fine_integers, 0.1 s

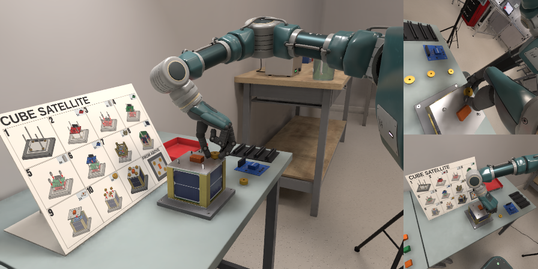R 446 -117 124, 0 1 -100, -94 -33 0, 17, tips 16 31 124, 24 64 125, 7 62 125, -10 42 56, -22 42 51. Base. Camera 269 620 420, 26 -91 -31, -96 -27 -1
44630,-11690,12372,-25606,18073,129,1670,1574,3125,12426,2400,6366,12530,661,6224,12472,-965,4221,5604,-2171,4158,5125,0,0,0

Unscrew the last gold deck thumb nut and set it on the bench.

44594,-11672,12423,-27192,15549,-12,191,1576,3768,12227,2349,6011,12429,644,5943,12346,-1007,4169,5646,-2106,4073,5185,-2,-8,-1
